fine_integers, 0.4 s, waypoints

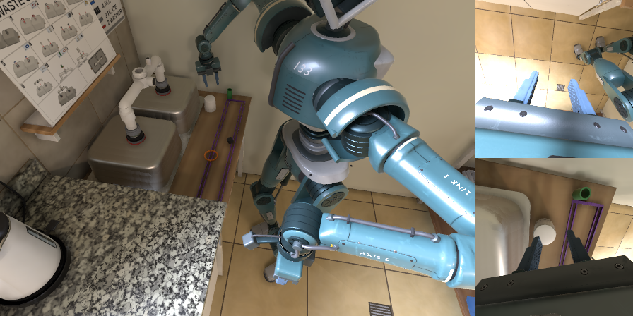R 216 -580 146, -14 -5 -99, -99 6 14, 44. L 246 376 300, 0 -1 -100, -52 -85 0, 53. Base. Camera 416 543 927, -19 -62 -77, -96 27 2
21636,-58008,14585,20603,-21848,-896,4431,24622,37626,30037,30198,-8471,45,5331,0,0,0

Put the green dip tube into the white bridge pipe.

12043,-62118,8189,17640,-24078,1332,4431,24617,37626,30035,30201,-8472,44,5331,-5,-13,-2
